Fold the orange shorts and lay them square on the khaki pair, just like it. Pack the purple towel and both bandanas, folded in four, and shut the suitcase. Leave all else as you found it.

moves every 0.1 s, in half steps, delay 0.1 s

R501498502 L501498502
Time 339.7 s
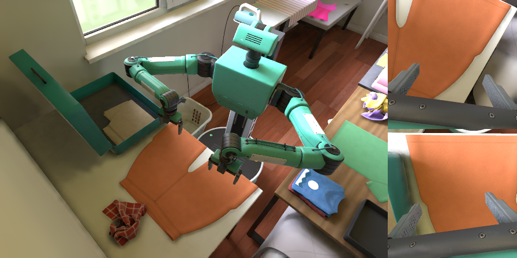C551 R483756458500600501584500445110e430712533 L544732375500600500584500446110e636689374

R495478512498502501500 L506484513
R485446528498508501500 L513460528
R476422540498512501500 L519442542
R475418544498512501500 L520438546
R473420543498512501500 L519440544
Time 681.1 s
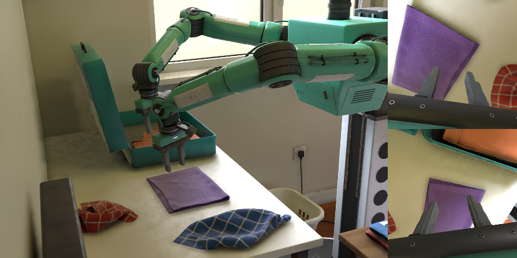C519 R460630626509599506566490574051e499541698 L478642565505599512423512437044e548551513

R520442544496466505500 L510484526490472502500
R522444544496464505503 L511484524491472501500
R520446544496464505500 L509484524491472501500
R521444542496466505500 L509486524492472503500e491474531
R521444542496466505500 L510486526492472503500
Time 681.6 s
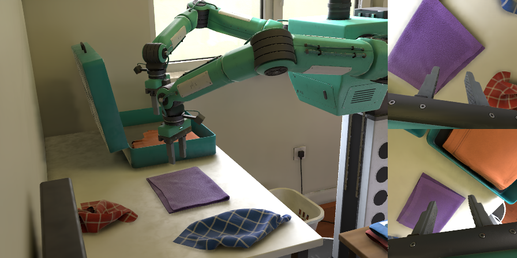C519 R465616638503600503539496592054e506535715 L480638572502600505441505419044e547544518

R523446543496464505503 L510486526493470501500
R528462547497462503500 L505498539494468499500
R531480550500462500500 L498514549498466499500
R532490551500462500500 L494524559500464500500
R532492551500462500504e532510547 L493522558500462500500e479518559
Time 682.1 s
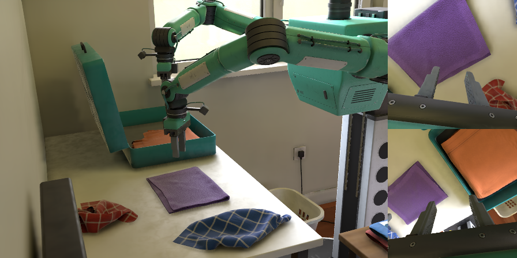C519 R471605650499600500507500600057e515534731 L481638582500600500466500406044e544541528

R535490550500460500500 L494520559500462500500e480518561
R537490551502460501500 L496520559499464502500e482530553
R536490553502460501500 L496522559499464502500e485538546
R534490552501460498503 L494522559500464500500e485554539
R532490551501462498500 L494522559502462501500e488560534
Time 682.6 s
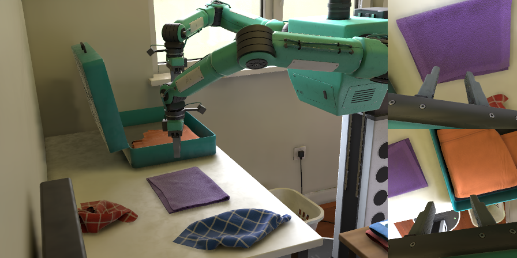C519 R479603664499600500471500596061e525538745 L479644597500600499500499400044e539546541

R533490549500462500500 L494522559501462503500e490554539
R535490550502460501500 L494520559499464502500e491546551
R533490549502462501500 L494518554500466500500e493552547
R521494531500478500500 L500512535500478500500e496540529
R509496508500492500503 L502504512
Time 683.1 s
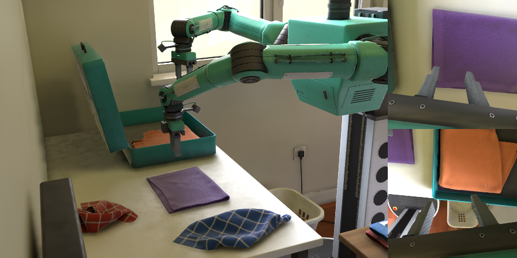C519 R487601678499600500439500580064e537546757 L476650613500600500533499406044e537559552

hold
L502498496
R503498499
hold
hold
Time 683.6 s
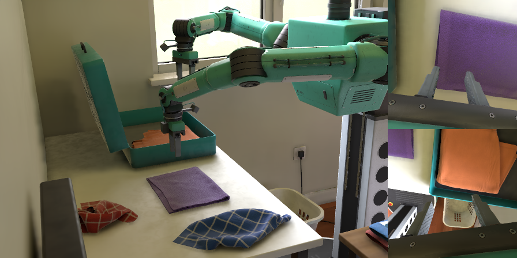C519 R488601679499600500436500577067e538547758 L476651614500600500536499407044e536561553

hold
hold
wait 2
R503498499 L502498496
R502500496
hold
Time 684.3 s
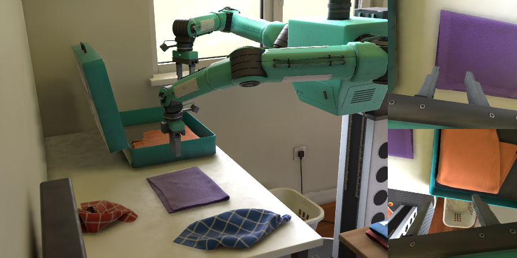C519 R488601679500600500437500577067e538547758 L476651614500600499536499407044e536561553

R503498499
hold
L503502499500500500503
L500522504498500499500
L499546513494500498500e499560537
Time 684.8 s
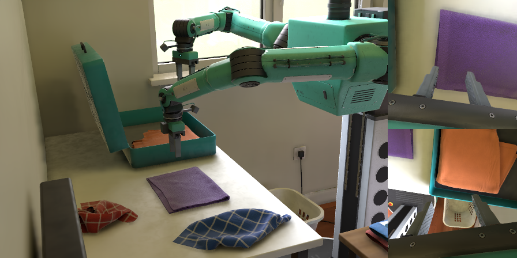C519 R488601679499600500437500577067e538547758 L476652614500600499536499407047e536561553

L498558519493498497500e503568549
L497558518490498498504e506572557
L497554516490500498500e509570560
L500554515492500499500e515570556
R503496497 L499544508
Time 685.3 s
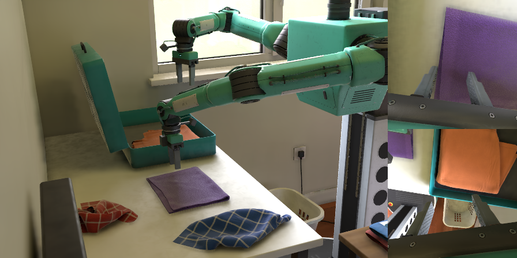C519 R488601679500600500437500577067e538547758 L475665619504600493536492407051e537577564

L501532503
L503524499
L503520497500500500500
L503512499
hold
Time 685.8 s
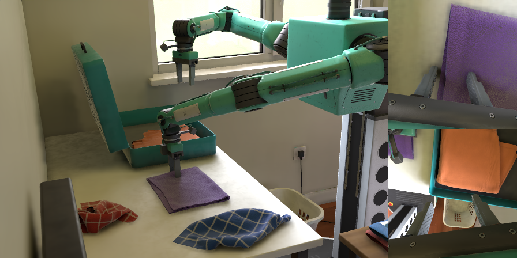C519 R488601679500600500437500577067e537546758 L474675620504599491537490407051e540585570

L503502499
hold
L503502499500500500492
hold
hold
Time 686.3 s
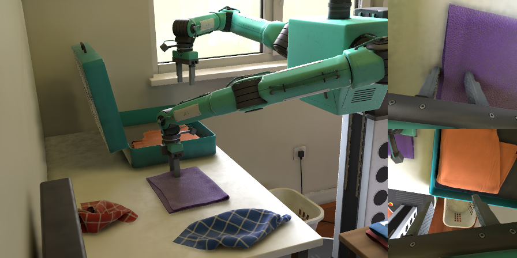C519 R488601679499600500437500577067e537546758 L474675620504599490537489408043e540586571

L504502500502500501490
L504502500502500501490
L504502502502502501503
hold
L503502499500500500490
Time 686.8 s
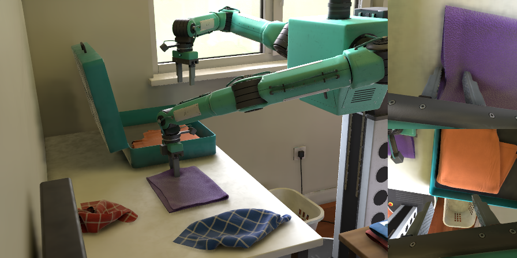C519 R488601679500600500437500577067e537546758 L474675620504599490536490407036e540586570

L503502499500500500490
L504502502502500501500
hold
hold
hold
L504502500502500501492
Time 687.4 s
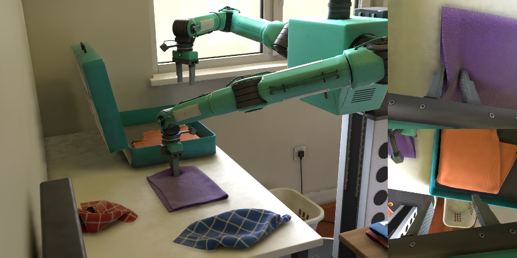C519 R488601679499600500437500577067e537546758 L474675619504599490537489408027e540586571

hold
hold
hold
L504504502502500501492
hold
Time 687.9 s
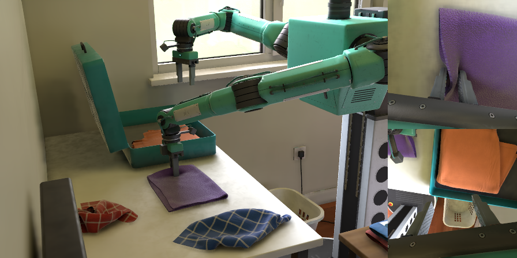C519 R488601679499600500437500577067e537546758 L474675619504599490537489408012e540586570

hold
hold
L504504502500502500495
hold
L504504500502500501500
hold
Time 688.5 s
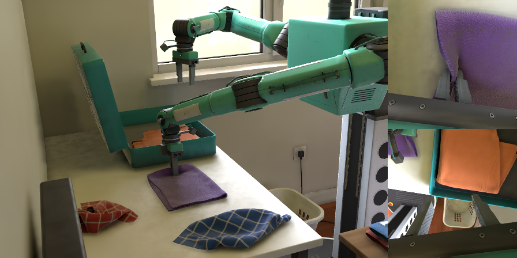C519 R488601679499600500437500577067e537546758 L474675620504599489536489407008e540586571

hold
hold
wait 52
L506484496
L508466491501500498500
L507454488
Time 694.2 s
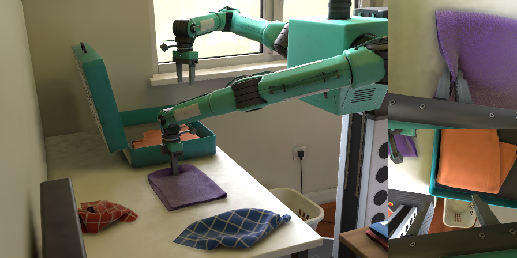C519 R488601679500600500437500577067e537546758 L474674619503599490536490407008e539585569

L508450486
L511446474506500502500e491458446
L516446463511500505500e494452419
L518446453514500504500
L520448454515500504500
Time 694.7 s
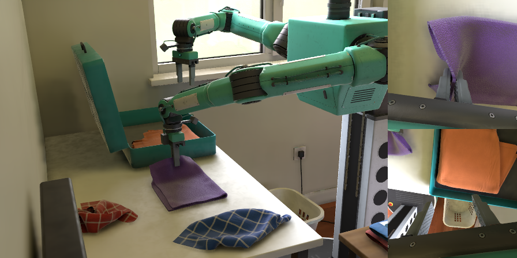C519 R488601679500600499437500577067e538546758 L476661614502600494537494407007e537574555

L521460446517500505500
L527472438521500507500
L528480434523500508500e531488387
L527482431522500509500
L527496433522500509500
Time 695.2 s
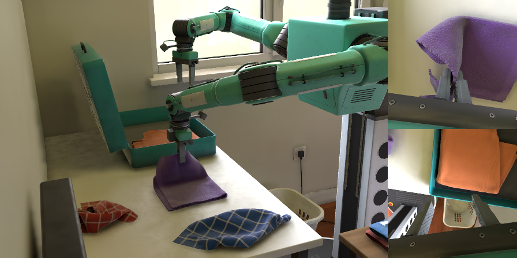C519 R488601679500600499437500577067e538546758 L481653601497600509536509407007e542568527

L528512436523500508500
L528520436523500508500
L524522439523500508500e554534421
L522526444521500507500e550534434
L521532452519500506500e547538446
